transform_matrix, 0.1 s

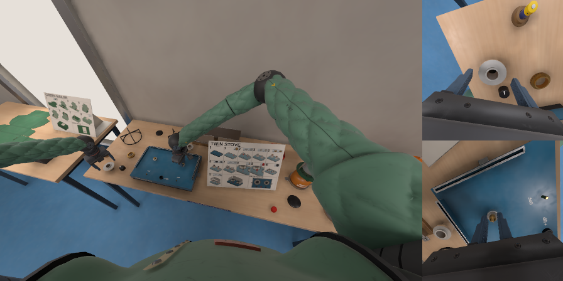R 638 150 78, 0 0 -100, -91 42 0, 21. L 674 647 61, 1 -1 -100, 72 -69 1, 84. Base. Head -4 49. Camera 144 3 856, 65 -5 -76, -7 -100 1
right matrix: -0.418 -0.909 0.002 0.638 -0.909 0.418 0.003 0.150 -0.004 -0.001 -1.000 0.078; gripper: 0.021
left matrix: 0.694 0.719 0.007 0.674 0.719 -0.694 -0.008 0.647 -0.001 0.011 -1.000 0.061; gripper: 0.084
base: 0.000 0.000 0.000
head: -0.068 0.848

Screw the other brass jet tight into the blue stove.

right matrix: -0.418 -0.909 0.001 0.638 -0.909 0.418 0.003 0.149 -0.003 0.000 -1.000 0.078; gripper: 0.006
left matrix: 0.694 0.719 0.006 0.674 0.720 -0.694 -0.006 0.647 0.000 0.009 -1.000 0.060
